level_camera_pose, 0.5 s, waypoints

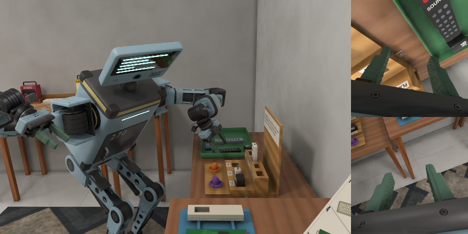R -384 323 871, 77 60 -22, -27 -1 -96, 50. L 192 563 1335, 53 85 1, 66 -41 63, 58. Base. Camera 643, -2 29 96, 100 5 0
R404581468577560478473499404050 L548641584553585501566459563058 B500500500

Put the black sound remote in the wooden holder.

L547642599545589503506493600058
